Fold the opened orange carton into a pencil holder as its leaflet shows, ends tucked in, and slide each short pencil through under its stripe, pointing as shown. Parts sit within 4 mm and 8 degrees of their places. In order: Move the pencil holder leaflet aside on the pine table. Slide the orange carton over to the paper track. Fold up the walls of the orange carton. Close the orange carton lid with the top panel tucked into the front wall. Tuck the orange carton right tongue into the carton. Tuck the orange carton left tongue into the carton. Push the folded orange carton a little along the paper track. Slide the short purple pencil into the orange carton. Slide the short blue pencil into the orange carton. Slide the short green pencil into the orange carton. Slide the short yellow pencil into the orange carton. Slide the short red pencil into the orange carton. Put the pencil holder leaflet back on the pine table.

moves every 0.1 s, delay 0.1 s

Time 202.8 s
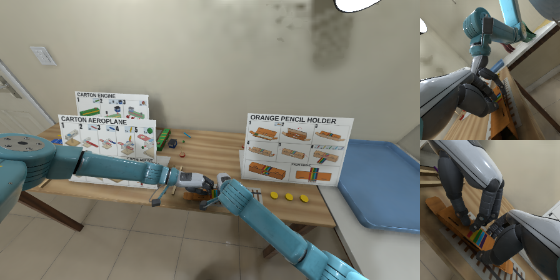C542 R511636322500600505497495600036t515516624i521567625m504568625e569611255 L496630320550586502414550498003t515462624i521445625m504444625e402556297 E503541

R500500502 L499504502
L500504502t499509502
R500499502 L500504502
hold
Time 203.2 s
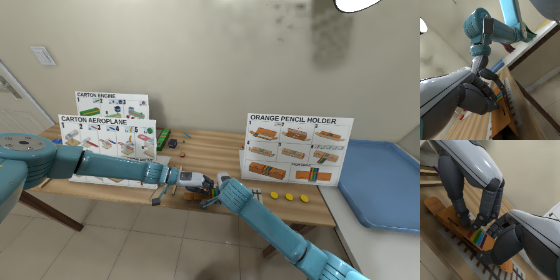C542 R511636323500600505497495600036t515516624i521567625m504568625e569611255 L496630320550586502414550498002t516462625i521445625m504444625e403555297 E503541

L499504501
Lt497509501
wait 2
Lt497509502
hold
Rt500502500i500499500m500499500
Rt500501500i500499500m500499500 L499504501t496508502
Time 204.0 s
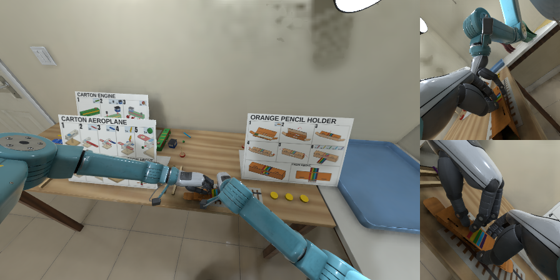C542 R511636323500600505497495600036t515516624i521567625m504568625e569611256 L496630320550586502414550498002t516462624i521445625m504444625e403555297 E503541

R499500500497500500500t500499500i500501500m500501500 L499505501
R499501500492498500500t500498500i500502500m500502500
R498503500486497499500t500498500i500503500m500503500
R498504501482497499500t500497500i500503500m500503500e491490522
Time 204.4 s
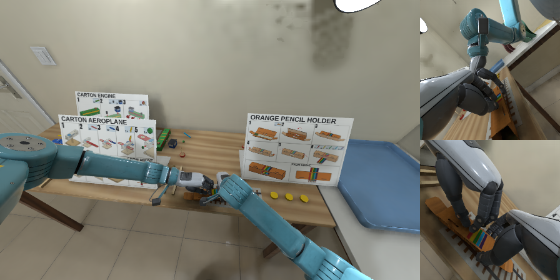C542 R511636323500600498495502600040t515514625i521570626m504570626e568610257 L496630320550586502414550498002t516461624i521445625m504444625e403556297 E503541

R498504501481498499500t500495500i500510500m500510500e495486527
R499503501483499499500t500498500i500510499m500510499e499485526
R500502502489500499500t500501500i500509499m500509499 L499503501500499501500
R500501502495500500500t500504500i500502500m500501500
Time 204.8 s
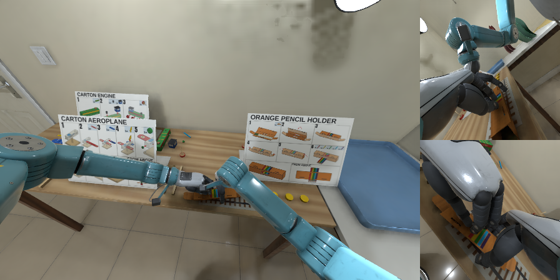C542 R510637322502596473493527596054t515511625i521580625m504580625e565605266 L496630320550586502414550498002t516461624i521445625m504444625e403555297 E503541

Ri500498500
Rm500497500 Lt496508501
Rt500501500
hold
Lt497508501
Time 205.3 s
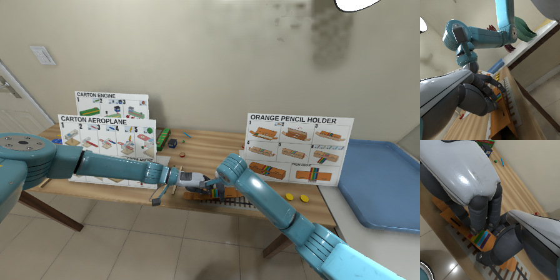C542 R510637322502596471493529595049t515514625i521579625m504579625e565604268 L496630320550587502413550497002t515462624i521445625m504444625e402555297 E503541

Rt500502500i500497500m500498500
Rt500508500i500492500m500492500
Rt500512500i500488500m500488500
Rt500499500i500501500m500492500 Lt498507502
Rt501507498i500497499m500500499
Rt501517496i500492498m500498498
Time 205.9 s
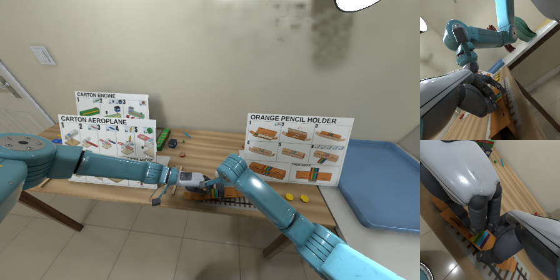C542 R510637322502596471493529596043t515516625i521575626m504574626e565604268 L496630320550587502413550497003t514462624i521445625m504444625e402555297 E503541

Rt502524495i499487498m500496498 Lt498506502
R500500500t501521496m500494498 L500504501t499506502
Rt501520496i499485497m500492498
Lt500507502
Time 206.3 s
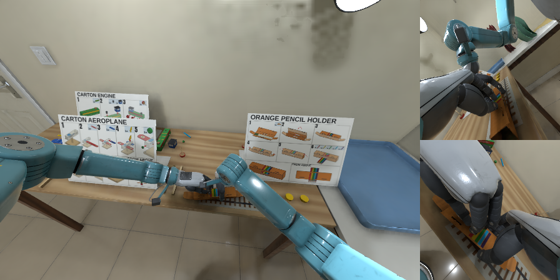C542 R510637322502596472493528596040t516520624i521575625m504575625e565604268 L496630320550587502413550497002t514461624i521445625m504444625e402555297 E503541

hold
Lt501507502
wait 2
Rt501526493i500481495m501489497 Lt501508502
Rt502527493i500480495
Rt502528492 Lt501508501
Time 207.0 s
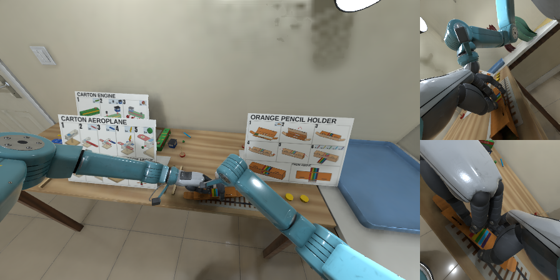C542 R510637322502596472493528596039t515520624i521575625m504575625e565604268 L496629321550587502413550497001t514461624i521445625m504444625e402555297 E503541

Ri500480495
Lt502509502
Rt501524493i499480495m500489497
Lt503511503
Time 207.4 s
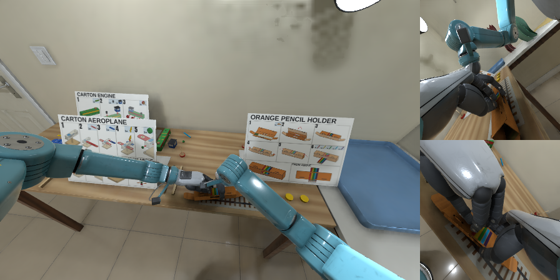C542 R510637322502596472493528596031t515527623i522573625m504573625e565604268 L496629321550587503413550497000t514459623i521445625m504444625e402555297 E503541

Rt501519495i499480495m500489497 Lt504511503
Lt504512503
Rt501510498i500490498m500495499
Rt500501500i500501500m500501500 Lt504513503
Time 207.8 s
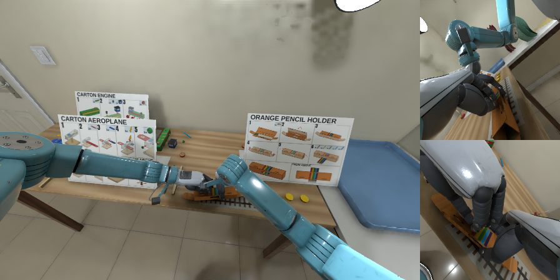C542 R510637322502596472493528596031t515526623i521572625m504572625e565604268 L496629321550587503413550497000t514459623i521445625m504444625e402555297 E503541

Rt500500499i500502500m500502500
Rt500500499i500502500m500502500 Lt504513504
Rt500501499i500501500m500502500
Rt501502500i500502500m500501500 Lt502512503
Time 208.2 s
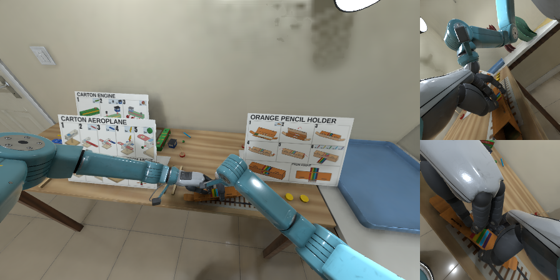C542 R510637322502596472493528596041t514519623i521576625m503577625e565604268 L496630321550587502413550497001t518461624i521445625m504444625e403555297 E503541

Rt501499500i500504500m501503500 Lt500512502
Rt501497501i500504500m501503500 Lt499512502
Rt501496501m501503500 Lt498512502
Rt501496501i501500500m500501500
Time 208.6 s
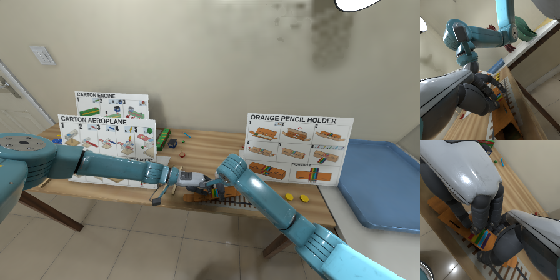C542 R510637322502596471493529596048t515516624i521580625m504580625e565604268 L497630320550587502413550497003t518462624i521445625m504444625e403555297 E503541

Rt500498500i500499500m500499500 Lt497511502
Lt496511502
Rt500501500 Lt496510502
Lt496510502
Lt496510502
Lt496510502
Lt495510502
Lt495509502
hold
Lt495509502
hold
R500501501
Lt495509501
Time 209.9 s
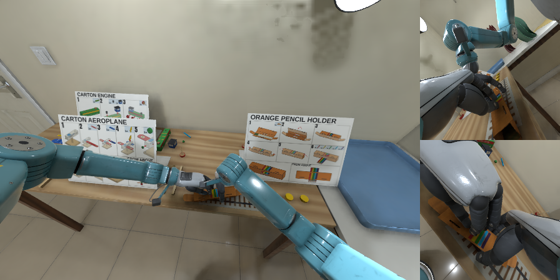C542 R510637322502596471493529595050t515515624i521580625m504580625e565604268 L497630320550587502413550497002t516462625i521445625m504444625e403555297 E503541

R500501501
Lt495509501
hold
Lt495508502
Rt500497500i500503500m500503500e503497503
R500499501498498499500t500496500m500504500
R500497501496496499500i500503500m500503500e504492510
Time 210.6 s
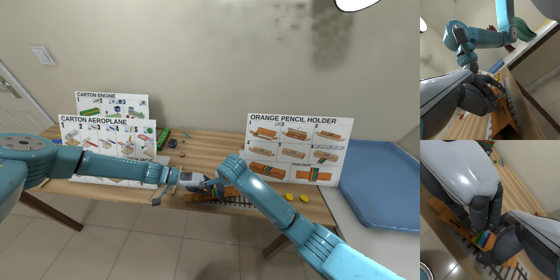C542 R510637322502596471493529595050t515514624i521580625m504580625e565604268 L496630320550587502413550497002t515462624i521445625m504444625e403555297 E503541

R500496502493496500500e503488515
R500497502491498499500e501486517
R500498502493500499500
hold
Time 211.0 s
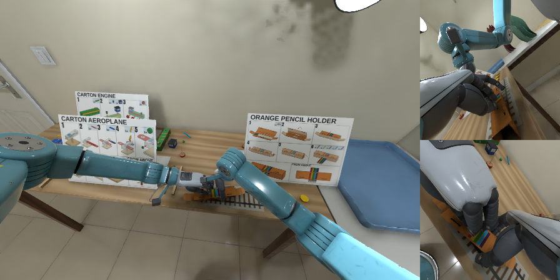C542 R510636323505593463489537592056t515511624i521583625m504583625e566599274 L496630320550587502413550497002t515462624i521445625m504444625e403555297 E503541

hold
Rt500504500i500497500m500497500
Rt500509500i500491500m500492500 Lt497508501
Rt500513500i500488500m500488500
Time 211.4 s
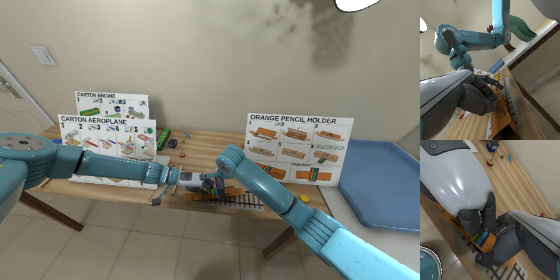C542 R510635323505592461490540591054t515512624i521581625m504582625e566598275 L496630320550587502413550497002t514462624i521445625m504444625e403555297 E503541

Rt500511500i500499500m500495500
Rt500499500i500499500m500500499
Rt500505499i500497500m500499499
Ri500495500m500497499
Rt500506499i500494500m500496500
Rt500506499i500495499 Lt497507502
